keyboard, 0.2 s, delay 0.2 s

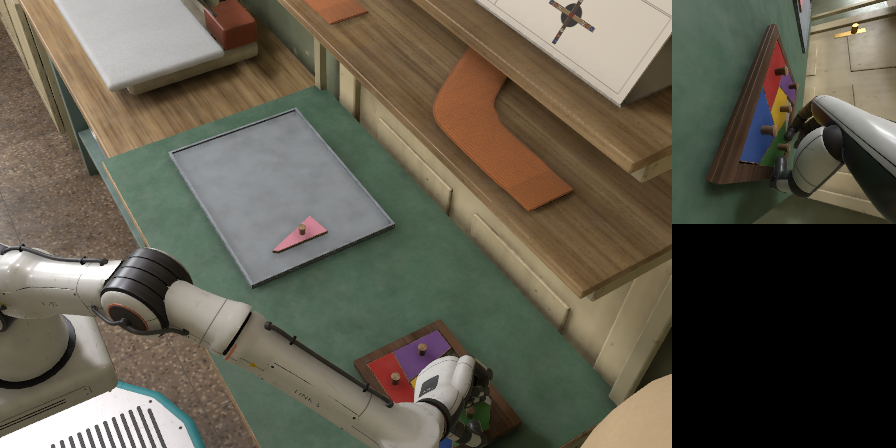R 240 1156 632, 68 73 8, -11 -1 99, 17, tips 24 39 154, 24 93 156, 9 61 105, -14 57 94, -31 55 84. Camera 1980, 0 73 68, 100 0 0

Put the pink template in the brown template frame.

> a11 r22 w16 e3 x2
